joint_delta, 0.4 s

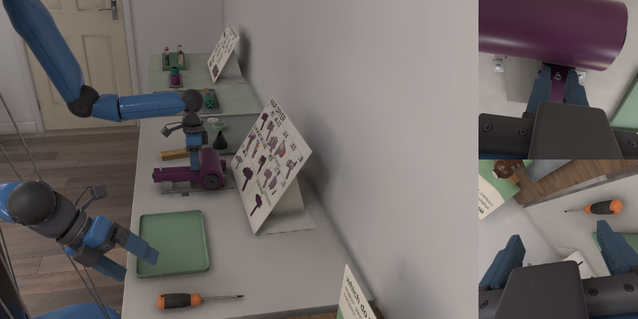R joints 29 -9 119 27 -75 71, 486 -328 214, 68 13 -72, -73 21 -65, 94. L joints 9 13 81 0 -94 0, 514 286 87, 0 -1 -100, 16 -99 1, 21. Torso joints 843. Base. Camera 711 -944 802, -3 87 -49, 100 4 1

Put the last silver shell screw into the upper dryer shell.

R499500501499500501500 L560493562500446464500 B500500500
